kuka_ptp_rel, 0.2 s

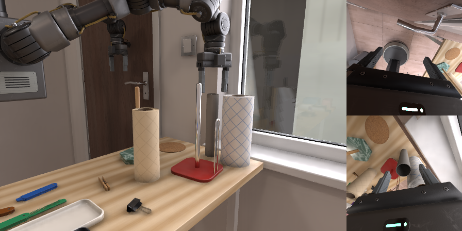R joints 123 24 120 63 63 46 116, 509 -651 243, 0 0 -100, 90 -44 0, 76. L joints 124 -13 -108 62 -84 41 162, 532 -49 316, 0 0 -100, 0 -100 0, 110. Torso joints 683. Camera -158 -1075 302, 72 66 -19, 68 -74 0

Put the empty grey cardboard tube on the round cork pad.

R: PTP_REL {A1 -2.13, A2 0.04, A3 0.10, A4 0.91, A5 -0.83, A6 -2.54, A7 -1.14}
R: GRIP(73.0)
L: PTP_REL {A1 0.02, A2 -0.01, A3 0.05, A4 0.05, A5 -0.01, A6 -0.03, A7 0.07}
